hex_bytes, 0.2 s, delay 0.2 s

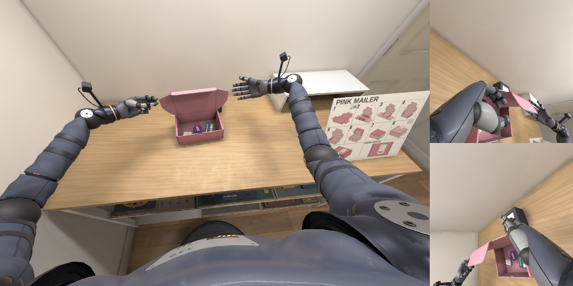R 94 374 569, -98 0 -22, -18 58 79, 29, tips 55 104 74, 27 143 97, 4 153 102, -17 145 97, -40 123 85. L -253 386 480, 99 6 12, 13 -34 -93, 22, tips 15 -29 125, 24 -66 125, 6 -65 125, -10 -40 66, -21 -39 60. Base. Head -10 55. Camera 1412, 0 81 58, 100 0 0

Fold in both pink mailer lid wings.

800800800800800800B3080080080080080080080080080080080080080080080085A7E180884C87C680C56800800800800800800800800800800800800800800800800800800800800
